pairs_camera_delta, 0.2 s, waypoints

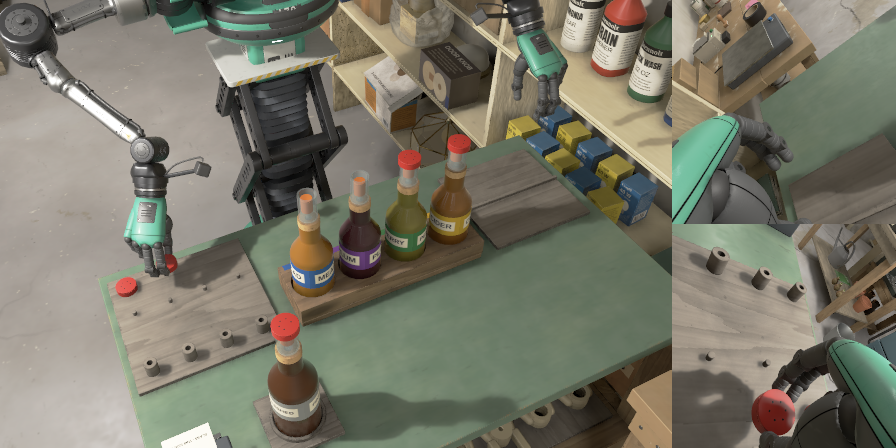R -338 72 1326, 2 70 72, -9 72 -69, 35, tips 15 22 124, 24 72 125, 6 71 125, -10 42 57, -22 41 52. L 380 -238 1319, 2 70 71, -48 -62 63, 53, tips 15 -13 124, 24 -80 126, 7 -81 125, -10 -40 66, -22 -40 59. Base. Camera 1043, -3 -70 -71

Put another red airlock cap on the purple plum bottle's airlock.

R: position x=+33 y=-33 z=-27 rotation rx=+0.0 ry=-2.4 rz=-2.3 grip=-15 thumb thumb_x=+1 thumb_y=+8 thumb_z=-2 index index_x=-1 index_y=-5 index_z=-1 middle middle_x=+0 middle_y=-3 middle_z=-1 ring ring_x=+0 ring_y=+0 ring_z=+0 little little_x=+0 little_y=+1 little_z=-1 | L: position x=+0 y=+0 z=+0 grip=-1 thumb thumb_x=+0 thumb_y=+0 thumb_z=+0 index index_x=+0 index_y=+0 index_z=+0 middle middle_x=+0 middle_y=+0 middle_z=+0 ring ring_x=+0 ring_y=+0 ring_z=-1 little little_x=+0 little_y=+0 little_z=+0 | base forward=+0 left=+0 turn_left=+0.0
